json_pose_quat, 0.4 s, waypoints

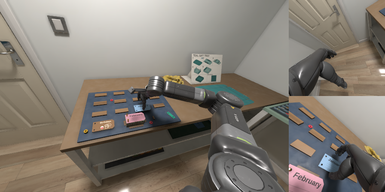R 494 -350 61, 1 0 -100, 93 -35 1, 70, tips 15 4 124, 24 89 125, 7 89 125, -10 41 65, -22 39 60. L 404 449 289, 0 0 -100, -100 0 0, 96, tips 15 12 123, 21 -106 124, 4 -106 125, -13 -107 122, -28 -104 102. Base. Head -38 30. Camera 151 -55 471, 59 -53 -61, -60 -79 11
{"right": {"position": [0.494, -0.350, 0.061], "rotation": [0.006, 0.823, 0.568, 0.005], "gripper": 0.070, "thumb": [0.015, 0.004, 0.124], "index": [0.024, 0.089, 0.125], "middle": [0.007, 0.089, 0.125], "ring": [-0.010, 0.041, 0.065], "little": [-0.022, 0.039, 0.060]}, "left": {"position": [0.404, 0.449, 0.289], "rotation": [0.001, 0.707, -0.707, 0.000], "gripper": 0.096, "thumb": [0.015, 0.012, 0.123], "index": [0.021, -0.106, 0.124], "middle": [0.004, -0.106, 0.125], "ring": [-0.013, -0.107, 0.122], "little": [-0.028, -0.104, 0.102]}, "base": [0.000, 0.000, 0.000], "head": [-0.658, 0.527]}

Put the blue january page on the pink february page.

{"right": {"position": [0.494, -0.349, 0.024], "little": [-0.021, 0.039, 0.059]}, "left": {"rotation": [0.002, 0.707, -0.707, 0.000]}}
